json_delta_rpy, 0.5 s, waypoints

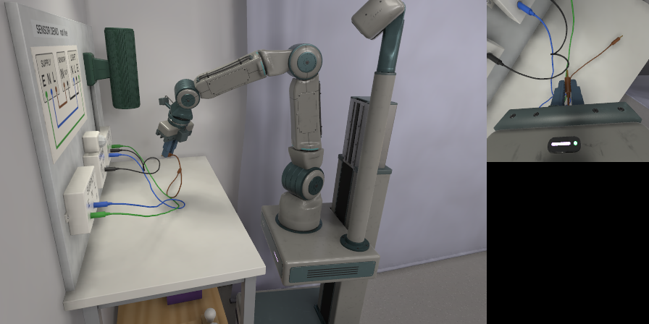R 507 -80 168, 32 -29 -90, -69 -73 -1, 11. Base. Camera 412 929 507, -15 -93 -35, -99 14 3

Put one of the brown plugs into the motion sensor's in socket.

{"arm": {"position": {"x": 47.3, "y": 75.9, "z": -0.8}, "rotation": {"roll": -3.4, "pitch": -4.0, "yaw": 32.0}, "grip": 0.00}}
